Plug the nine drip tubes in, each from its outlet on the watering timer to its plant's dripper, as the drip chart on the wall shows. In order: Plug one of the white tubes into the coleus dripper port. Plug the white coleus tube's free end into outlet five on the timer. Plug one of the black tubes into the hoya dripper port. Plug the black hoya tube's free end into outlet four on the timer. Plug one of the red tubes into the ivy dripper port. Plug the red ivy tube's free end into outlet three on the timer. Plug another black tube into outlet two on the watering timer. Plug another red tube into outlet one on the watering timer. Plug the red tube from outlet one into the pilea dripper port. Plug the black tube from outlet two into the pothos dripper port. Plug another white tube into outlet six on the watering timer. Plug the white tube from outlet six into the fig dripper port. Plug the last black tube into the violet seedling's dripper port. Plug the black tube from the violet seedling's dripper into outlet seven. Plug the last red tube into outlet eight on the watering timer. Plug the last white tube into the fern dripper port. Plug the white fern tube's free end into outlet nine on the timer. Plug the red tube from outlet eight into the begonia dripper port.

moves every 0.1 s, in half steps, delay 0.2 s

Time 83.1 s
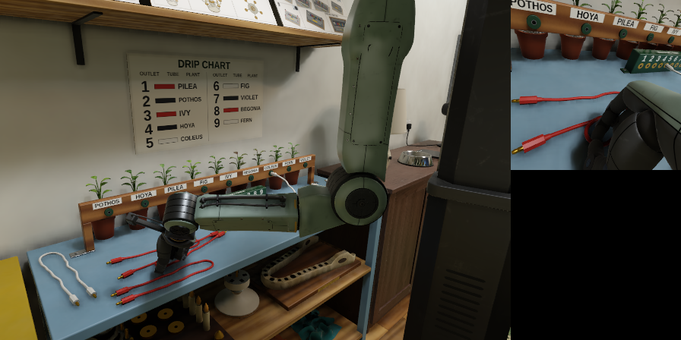C517 R441621430466594501504500600000t522546629i525564632m508554575r486552567e548554393

Rt501513493i502487492r500500499
Rt500510495i501490494
Rt501510495
Ri502490493
Rt501508495i502492494m500500501r500499502
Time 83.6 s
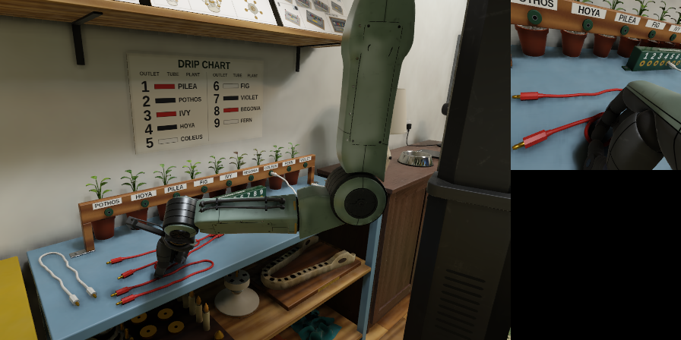C517 R441622430466594501504500600000t522546630i525564632m508554575r486552566e548554393

Rt500500497i500501496m500498504r500498505
Rt500490501i499512499m500500507r500498508
Rt500487500i498515499m500500509r500497511
Rm500500506
Rm499500506
Rt500497500m500499505
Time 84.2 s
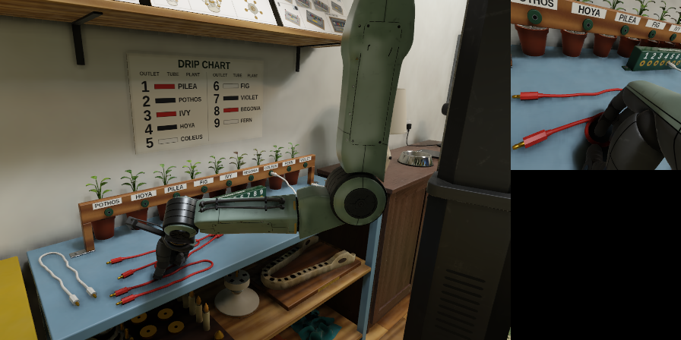C517 R441622430466594501504500600012t522535629i523578630m508553585r486548578e548554393

Rt500498500
R500486500
R501460502m500500501
R508436512502498499500t500501500
R519420527
